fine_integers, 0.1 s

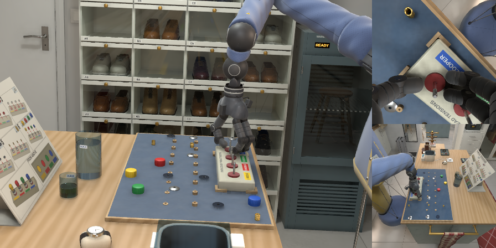R 530 -254 45, 0 0 -100, -68 73 0, 31, tips 0 -28 158, 15 26 160, -15 26 160. Camera 563 1376 610, 6 -96 -29, -100 -8 4
52977,-25371,4509,-11557,29208,-58,3130,0,-2754,15788,1517,2646,16020,-1517,2606,15961

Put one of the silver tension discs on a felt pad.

53057,-25427,5661,-11493,29239,-45,2917,0,-2626,15891,1517,2510,16019,-1517,2485,16060
